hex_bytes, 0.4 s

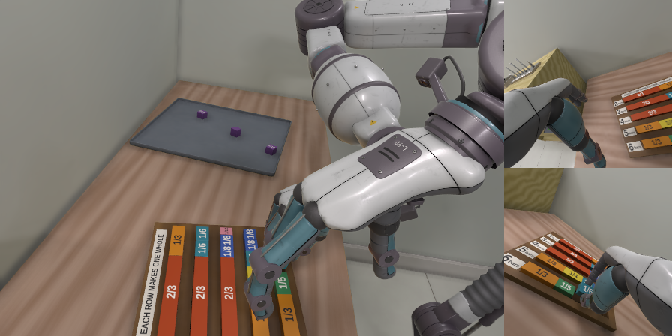R 118 478 523, -21 98 -2, -98 -21 -6, 9, tips 22 38 153, 23 79 155, 9 55 82. L 110 281 275, 0 100 0, 95 0 32, 119, tips 22 14 152, 30 -130 154, 6 -130 154. Base. Camera 543, 7 51 86, 99 -13 0

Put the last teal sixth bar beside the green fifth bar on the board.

7F07E28997E67F87D4FFF7F67E88057F48118058007FF7ED800800800800800800000800800800800800800800800800800800800
